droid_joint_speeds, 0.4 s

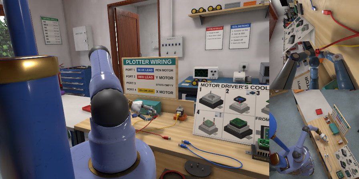R joints -46 60 -13 92 -60 68 7, 555 83 98, 38 -84 -38, 47 53 -71, 13, tips 0 -4 141, 9 16 144, 18 -10 95. Torso joints 579. Base. Camera -299 -307 485, 83 51 -24, 51 -86 -6

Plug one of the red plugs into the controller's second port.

[-0.19, 0.33, -0.12, -0.13, -0.36, 0.25, -0.41, 1.00, 0.000, 0.000, 0.000, 0.000, 0.000, 0.000, 0.000, 0.000, 0.000, 0.000, 0.000, 0.000, 0.000]
